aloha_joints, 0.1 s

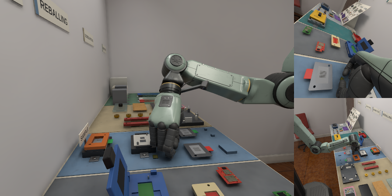R joints 20 22 87 36 -98 -65, 613 -68 0, -5 1 -100, 59 81 -2, 5, tips 23 39 128, 24 74 130, 8 52 90, -14 49 79. Torso joints 659. Base. Camera 764 299 234, -21 -96 -20, -98 22 -2
[0.356, 0.377, 1.519, 0.620, -1.714, -1.134, 0.04, 0.023, 0.039, 0.128, 0.024, 0.074, 0.130, 0.008, 0.052, 0.090, -0.014, 0.049, 0.079, 0.659, 0.000, 0.000, 0.000]

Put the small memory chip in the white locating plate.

[0.356, 0.375, 1.507, 0.619, -1.701, -1.143, 0.05, 0.023, 0.039, 0.128, 0.024, 0.074, 0.130, 0.008, 0.052, 0.090, -0.013, 0.049, 0.080, 0.659, 0.000, 0.000, 0.000]
